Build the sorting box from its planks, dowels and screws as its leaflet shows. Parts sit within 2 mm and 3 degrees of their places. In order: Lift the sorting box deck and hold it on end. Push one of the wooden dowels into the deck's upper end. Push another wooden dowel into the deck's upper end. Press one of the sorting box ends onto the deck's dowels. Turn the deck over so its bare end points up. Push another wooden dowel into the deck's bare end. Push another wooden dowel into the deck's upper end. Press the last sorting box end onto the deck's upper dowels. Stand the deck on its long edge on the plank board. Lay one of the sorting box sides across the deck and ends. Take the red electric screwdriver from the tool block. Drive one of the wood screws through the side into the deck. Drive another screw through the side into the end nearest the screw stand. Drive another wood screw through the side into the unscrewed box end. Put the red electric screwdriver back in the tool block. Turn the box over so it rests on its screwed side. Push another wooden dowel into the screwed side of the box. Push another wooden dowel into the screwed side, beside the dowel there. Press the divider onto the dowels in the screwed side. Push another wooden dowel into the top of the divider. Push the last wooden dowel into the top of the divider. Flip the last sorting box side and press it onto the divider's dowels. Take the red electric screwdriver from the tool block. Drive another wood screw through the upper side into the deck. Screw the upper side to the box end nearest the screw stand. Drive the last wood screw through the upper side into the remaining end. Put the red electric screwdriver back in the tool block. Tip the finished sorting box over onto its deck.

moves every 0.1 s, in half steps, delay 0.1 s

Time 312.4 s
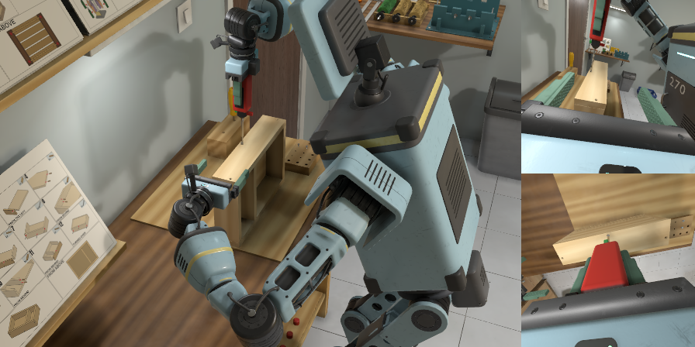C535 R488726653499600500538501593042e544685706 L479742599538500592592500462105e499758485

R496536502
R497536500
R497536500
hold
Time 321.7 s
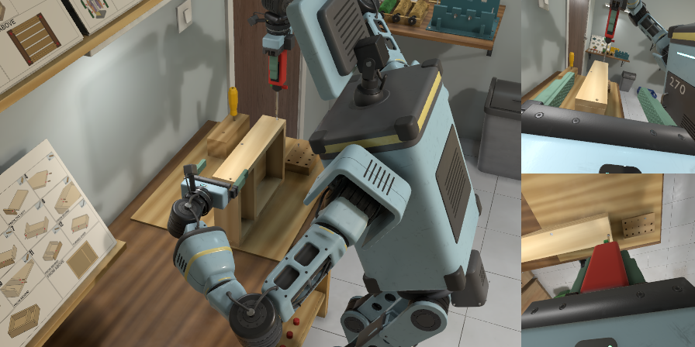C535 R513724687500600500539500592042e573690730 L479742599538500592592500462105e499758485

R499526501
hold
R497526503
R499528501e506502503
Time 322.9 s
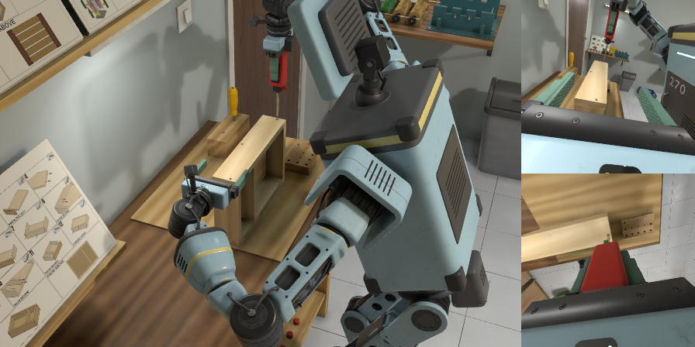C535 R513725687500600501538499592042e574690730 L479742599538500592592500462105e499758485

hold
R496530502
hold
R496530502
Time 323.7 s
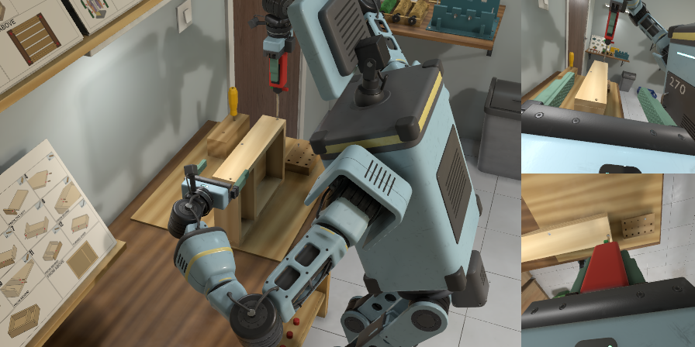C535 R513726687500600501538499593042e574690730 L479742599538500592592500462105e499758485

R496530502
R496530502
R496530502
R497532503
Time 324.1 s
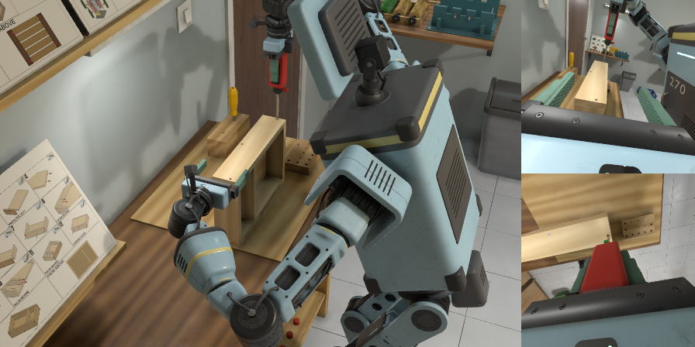C535 R513726687500600501538499593042e574690730 L479742599538500592592500462105e499758485

hold
hold
R496532502
hold
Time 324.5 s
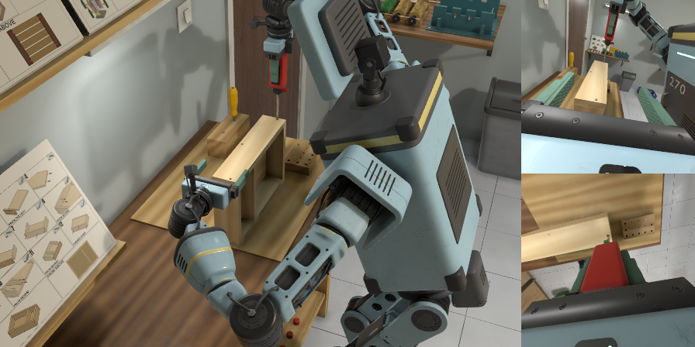C535 R513727687500600501538499593042e574691730 L479742599538500592592500462105e499758485

R496532502
hold
R497532503
R497532503
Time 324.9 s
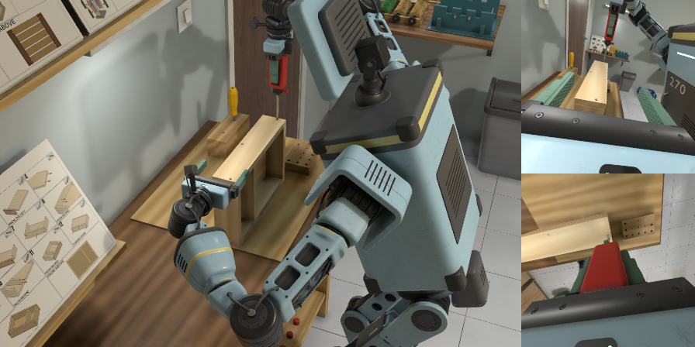C535 R513727686500600501537499593042e574691730 L479742599538500592592500462105e499758485

R496532502
R496532502
R496532502
R497532503
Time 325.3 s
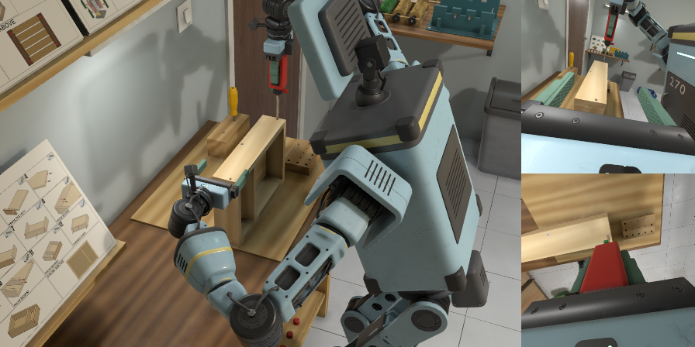C535 R513727686500600501537499593042e574691730 L479742599538500592592500462105e499758485

R497534503
hold
hold
R496534502
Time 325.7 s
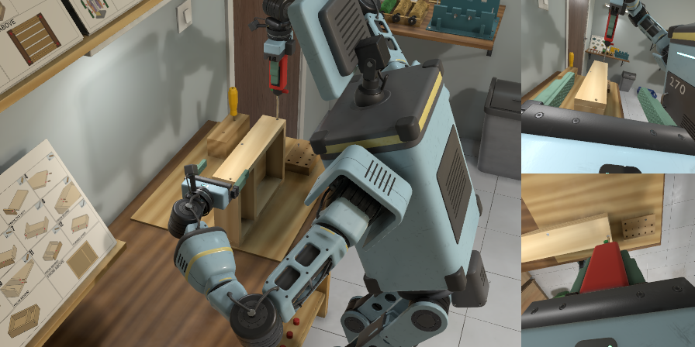C535 R513728687500600501537499593042e574691730 L479742599538500592592500462105e499758485

hold
hold
hold
R497516503
R499498501
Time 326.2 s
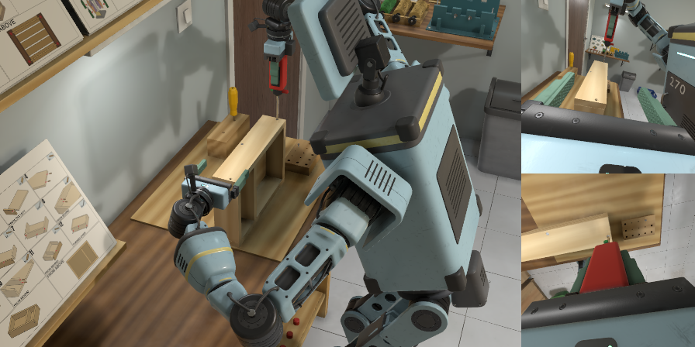C535 R513728686500600501536499593042e574691730 L479742599538500592592500462105e499758485

R497470506
R499446513
R516446536
R532468562e546504515
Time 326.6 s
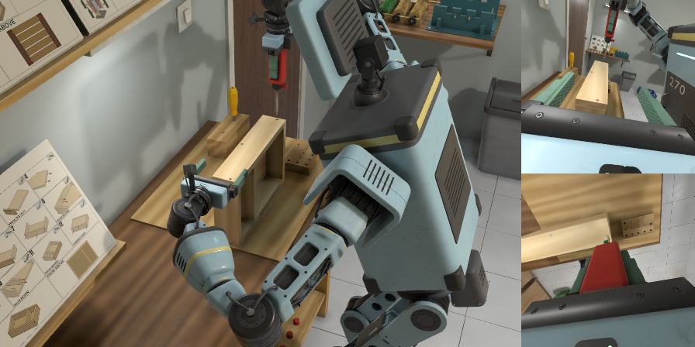C535 R513722688501600500539500592042e574690730 L479742599538500592592500462105e499758485

R544488582e560516523
R549502586
R545520578
R538538565
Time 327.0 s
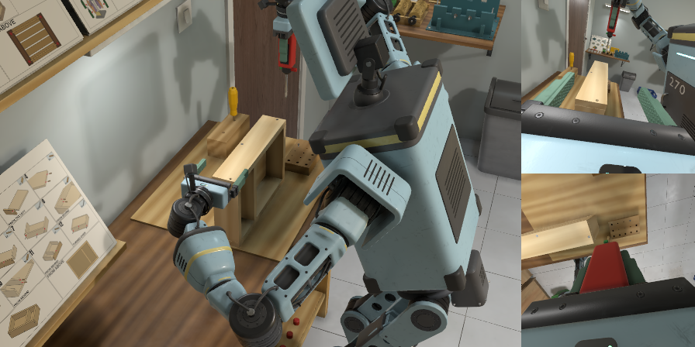C535 R521718704500600500539500592042e586694734 L479741599538500592592500462105e499758485

R529560554
R521580544
R518596536e544548514
R515600531e543542510
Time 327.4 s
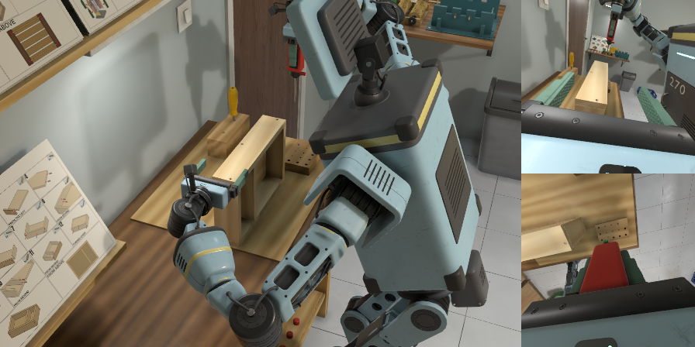C535 R527728715500600500539500592042e596704739 L479742599538500592592500462105e499758485

R514602529
R512600528
R511596524
R508582518
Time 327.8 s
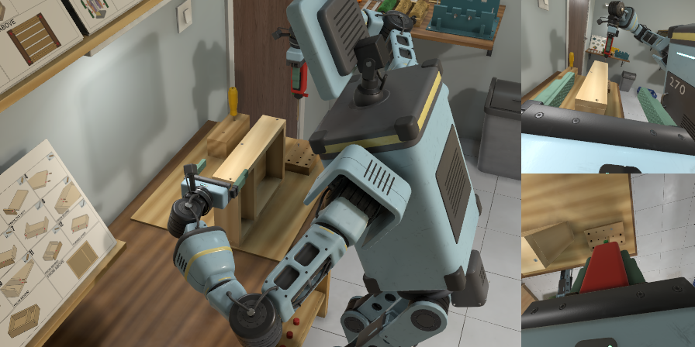C535 R531753723500600500539500592042e604714741 L479742599538500592592500462105e499758485

R505562510
R500540503
R500518500
hold
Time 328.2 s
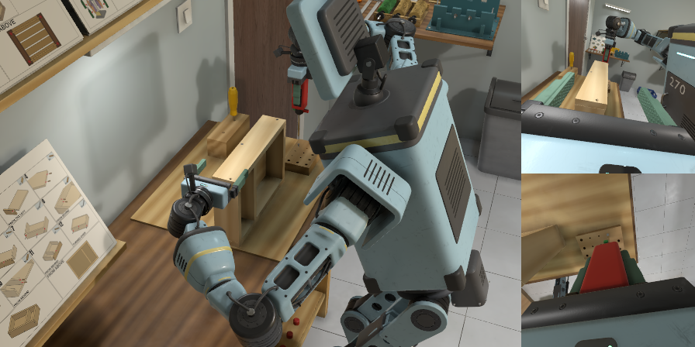C535 R532767726500600500538500592042e607719741 L479742599538500592592500462105e499758485

hold
hold
R500506497
R501514496
R501520496
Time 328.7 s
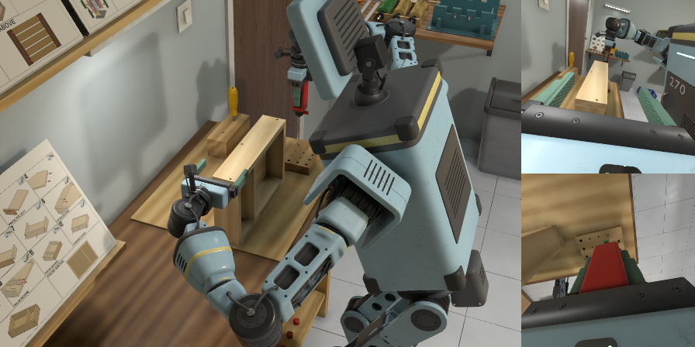C535 R532769725500600500538500592042e608719741 L479742599538500592592500462105e499758485

R501522496
R500520497
R500516500
R500510500
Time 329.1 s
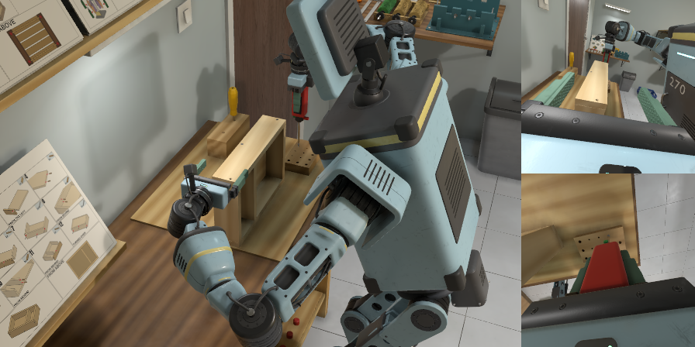C535 R532773725500600500538500592042e608721741 L479742599538500592592500462105e499758485

hold
R501506501500500500500
R501498501
R500482500
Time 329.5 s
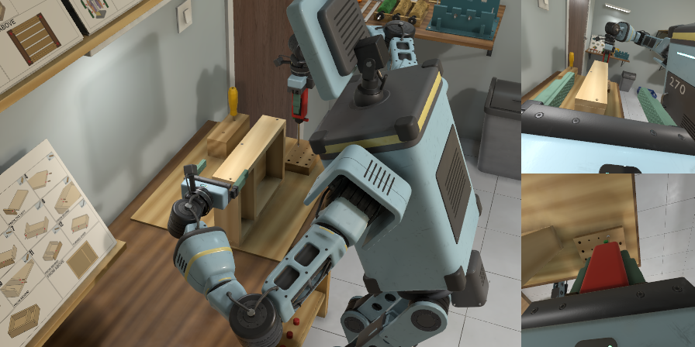C535 R532774725500600500538500592042e608721741 L479742599538500592592500462105e499758485

R500464500
R500448500
R500438497e494480497
R495422493e487470496
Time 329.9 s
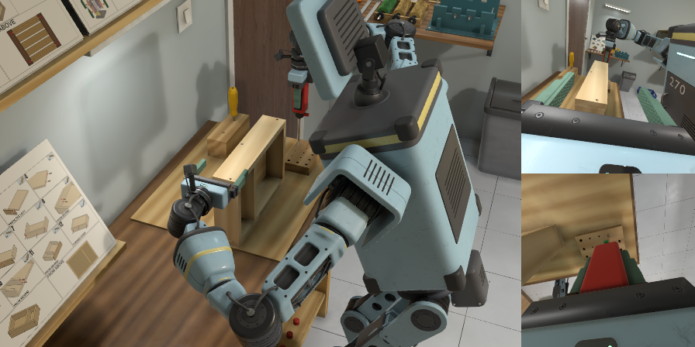C535 R532768725500600500539500592042e608720741 L479742599538500592592500462105e499758485

R488408489
R485400484
R481392479
R479394478e459450492
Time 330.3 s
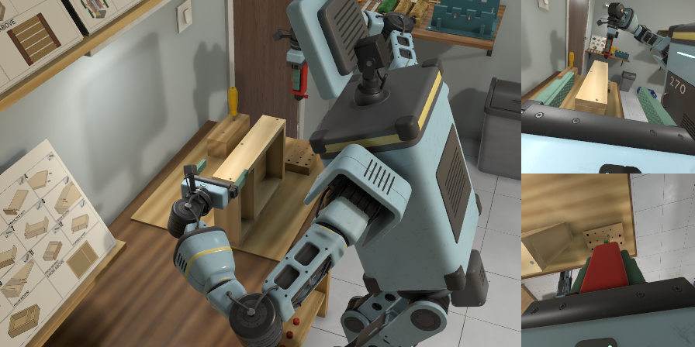C535 R530749723500600500539500592042e603713741 L479742599538500592592500462105e499758485

R478394477e457446487
R478394477e460446485
R478400474e457442479
R476412464
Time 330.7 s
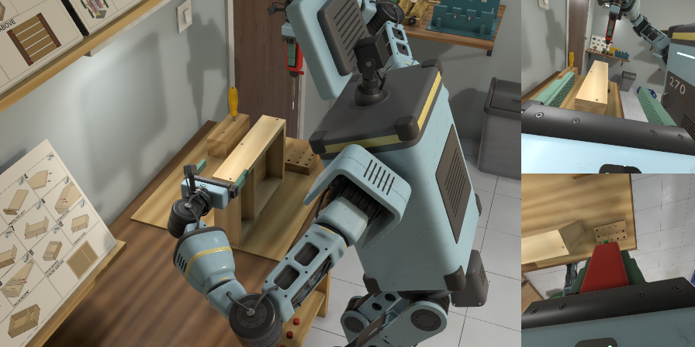C535 R526729718500600500539500592042e594702738 L479742599538500592592500462105e499758485

R473428450
R466452433
R462472421
R460488408e449464469
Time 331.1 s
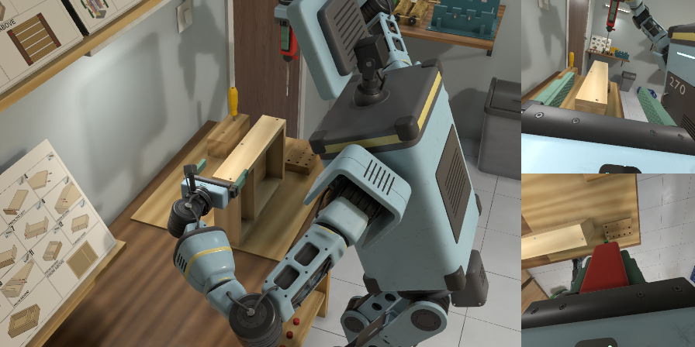C535 R521712709500600500539500592042e584691733 L479742599538500592592500462105e499758485

R458496401e446464464
R458500398e442466460
R458502398e440470456
R456500397e437472450
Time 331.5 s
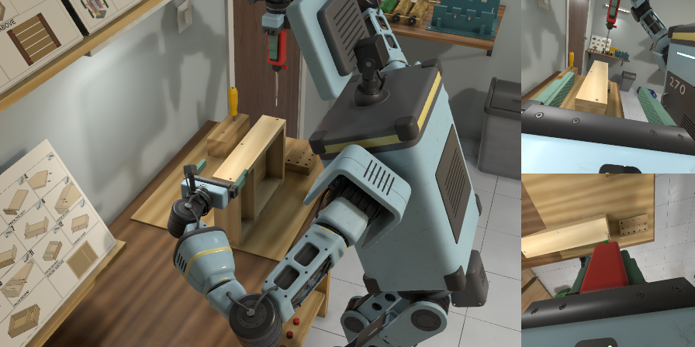C535 R511710687500600501539499592042e571683725 L479742599538500592592500462105e499758485

R456502397e437474444
R456500397e440474439
R458502398e441476434
R458500398e442480430
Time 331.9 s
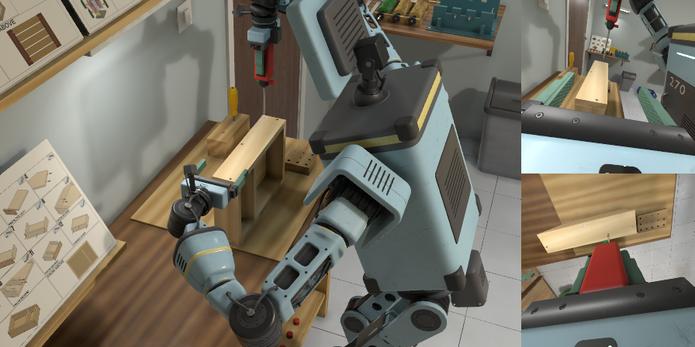C535 R502710664501600500539499592042e558677713 L479742599538500592592500462105e499758485

R456500397e442486424
R456502397e445490419
R456502397e449492414
R458500398500500503500e454494408
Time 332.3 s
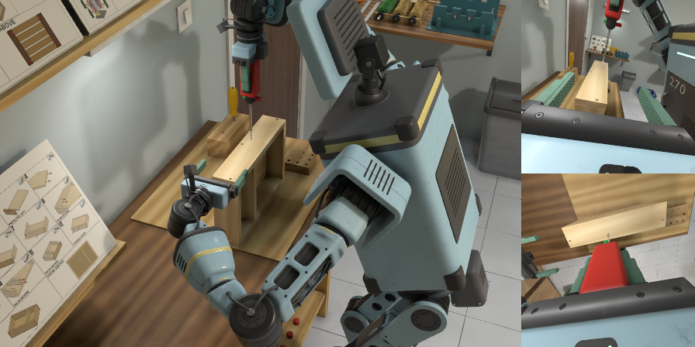C535 R493711642501600500539499592042e545674696 L479742599538500592592500462105e499758485

R458502401e458500407
R461506409e464506412
R469510422e470508423
R480518451e481510453
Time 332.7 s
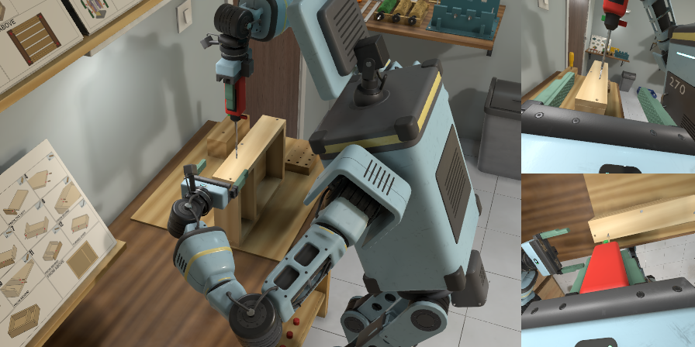C535 R484712620500600501539500592042e535674676 L479742599538500592592500462105e499758485

R489518479
R496510496
R500500500
hold
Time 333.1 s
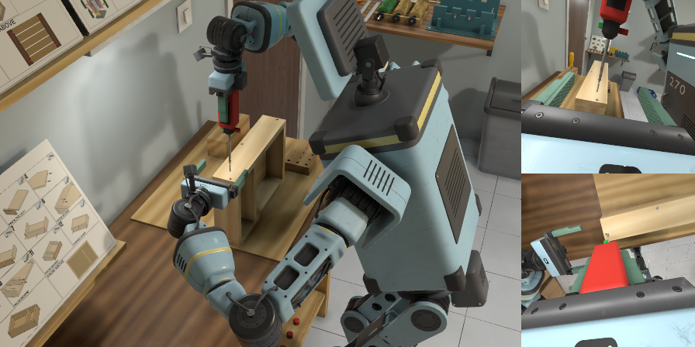C535 R481715613499600500539500592042e533676669 L479742599538500592592500462105e499758485

hold
R501502496
R501508493
R501514490
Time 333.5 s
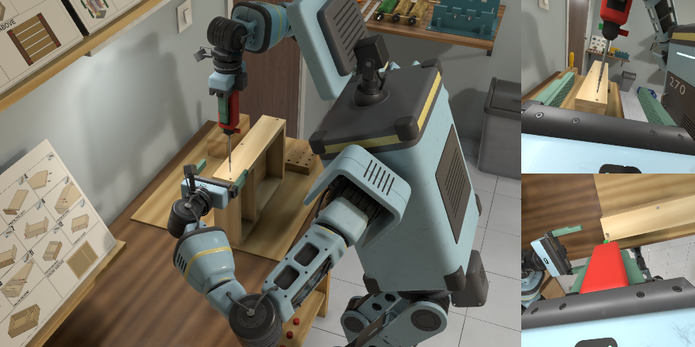C535 R481716613499600500539500592042e533676669 L479742599538500592592500462105e499758485

R501520490
R501524493
R501526499
R500528500
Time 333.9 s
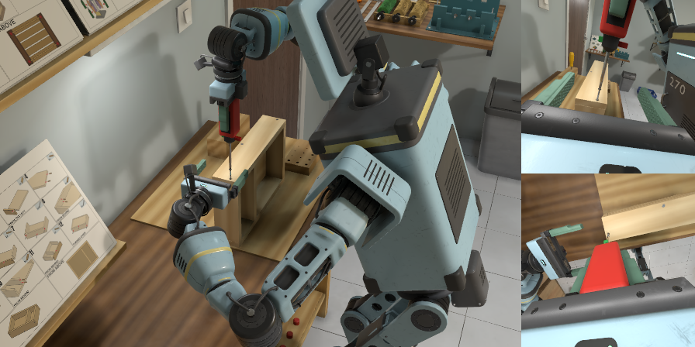C535 R481720611499600501538500592042e531677669 L479742599538500592592500462105e499758485

R500530500
R500524500
R500522500
R497524500
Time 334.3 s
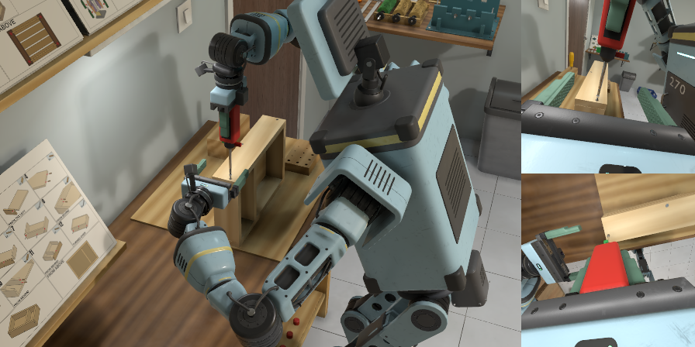C535 R482725611499600500539500592042e530679671 L479742599538500592592500462105e499758485

R497524500
R497526500
hold
hold
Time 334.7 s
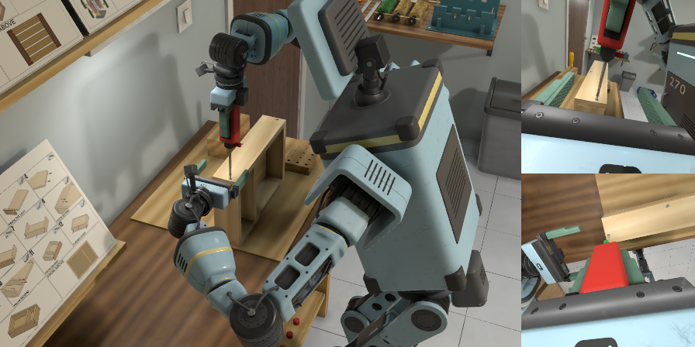C535 R482725611499600500538500592042e530679671 L479742599538500592592500462105e499758485

R497526500
R497528500
hold
hold
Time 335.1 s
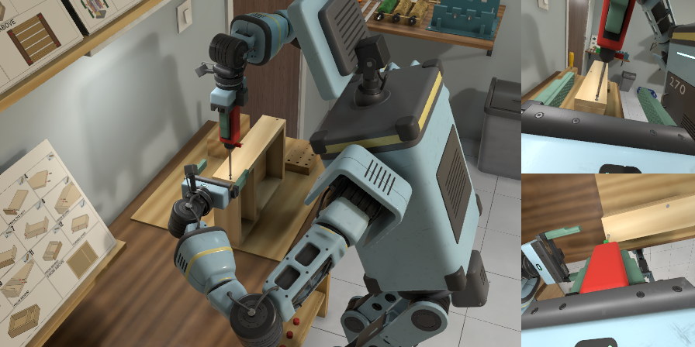C535 R482725611499600500538500592042e530679671 L479742599538500592592500462105e499758485

R497528500
hold
R497528500
hold
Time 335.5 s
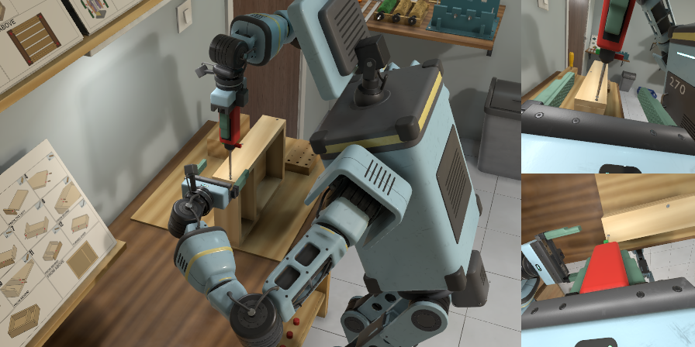C535 R482726611499600500538500592042e530679671 L479742599538500592592500462105e499758485

R497528500
hold
R497528500
R497528500
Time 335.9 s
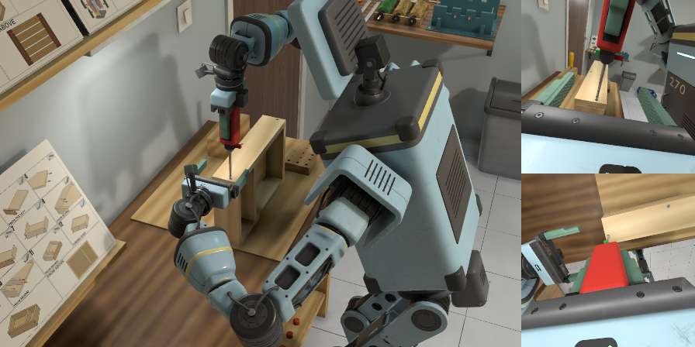C535 R482726611499600500538500592042e530680671 L479742599538500592592500462105e499758485

R497528500
R497528500
R497530500
hold
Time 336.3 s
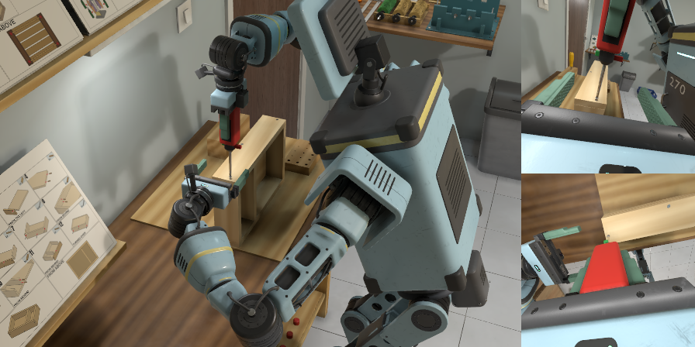C535 R482726611499600500538500593042e530680671 L479742599538500592592500462105e499758485

hold
R497530500
hold
R497530500
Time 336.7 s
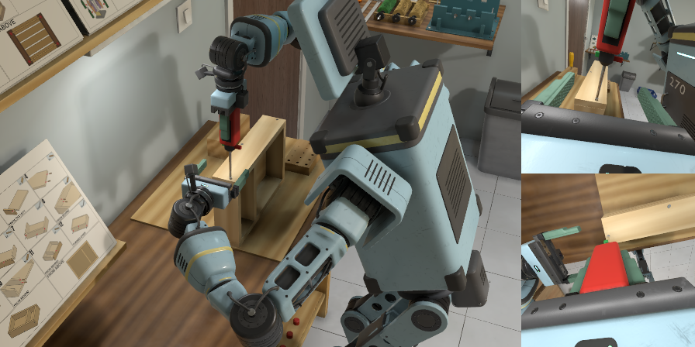C535 R482727611499600500538500593042e530680671 L479742599538500592592500462105e499758485

R497530500
R497530500
R497530500
R497530500
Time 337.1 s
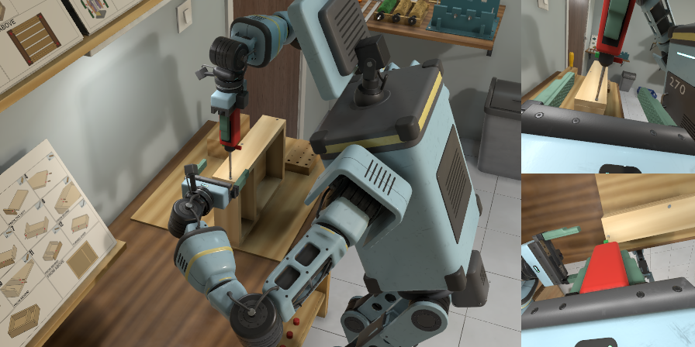C535 R482727611499600500538500593042e530680672 L479742599538500592592500462105e499758485

R497532500
hold
hold
R497532500
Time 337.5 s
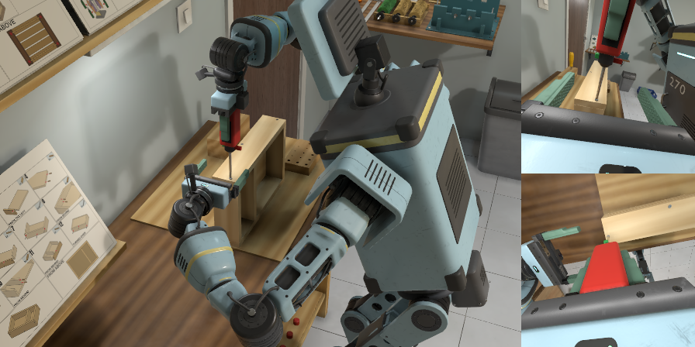C535 R482727611498600500538500593042e530680672 L479742599538500592592500462105e499758485

hold
R497532500
R497532500
R497532500
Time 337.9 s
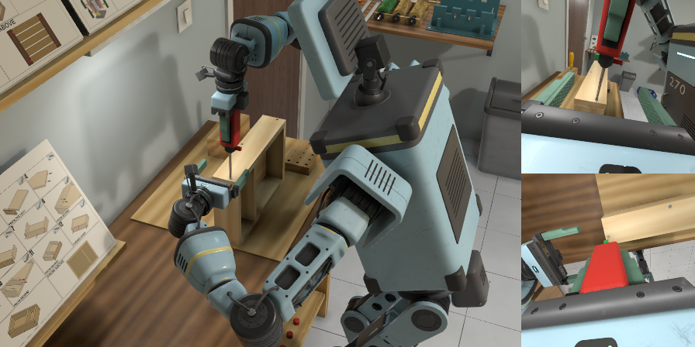C535 R482728611498600500537501593042e530680672 L479742599538500592592500462105e499758485

R497532500
R497534500
hold
hold
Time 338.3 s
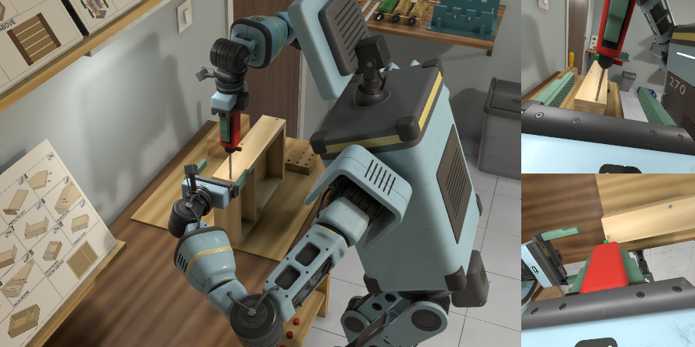C535 R482728611498600500537501593042e530680672 L479742599538500592592500462105e499758485

hold
hold
R497518500
R499498501e503494494
R500470506e510484493
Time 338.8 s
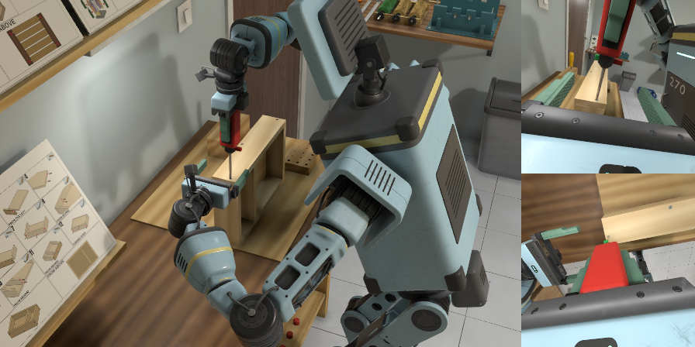C535 R482728611499600500537500593042e530680672 L479742599538500592592500462105e499758485

R501444517e514478497
R503446544e518480522
R505468571e520488552
R506486596e524498574
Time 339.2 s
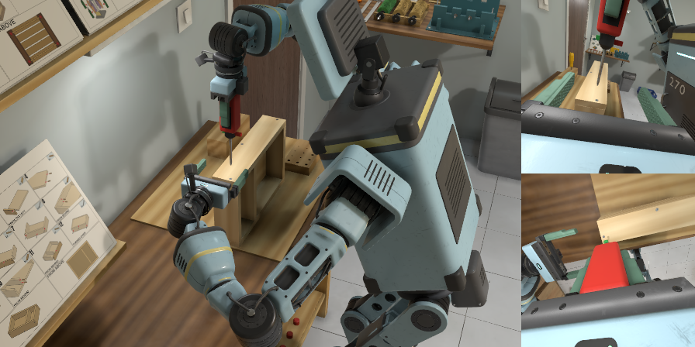C535 R482719617499600500539500592042e532677673 L479741599538500592592500462105e499758485

R508498609e530504585
R511502611e533508585
R514500608e536510579
R513502610e538514576
